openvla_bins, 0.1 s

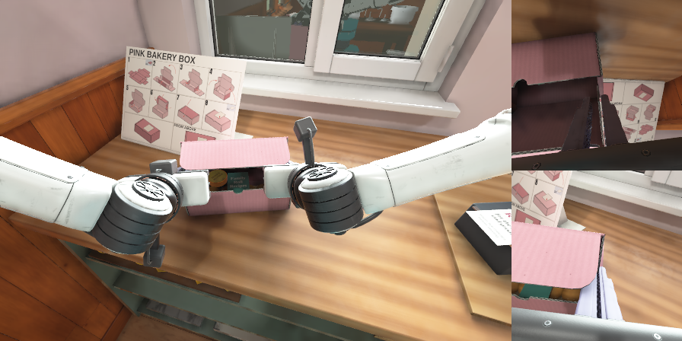R 69 -9 525, -7 -17 98, 100 -5 6, 2. L -151 5 503, -8 -17 98, -99 7 -7, 16. Base. Camera 454, 0 -75 -66

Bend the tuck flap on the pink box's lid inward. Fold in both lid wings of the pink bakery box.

128 128 128 128 128 128 0 128 129 121 128 128 128 32 128 128 128
